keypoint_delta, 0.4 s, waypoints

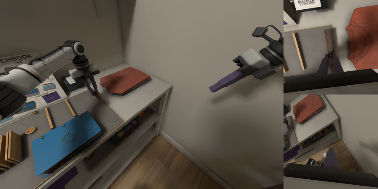R 314 251 327, -35 89 28, 94 31 17, 0. L -298 381 456, 1 100 0, 70 -1 72, 19. Base. Camera 437, 0 66 75, 100 0 0

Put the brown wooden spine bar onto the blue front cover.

R500500500495499499503502501 L481477478492501483511501519 B500500500
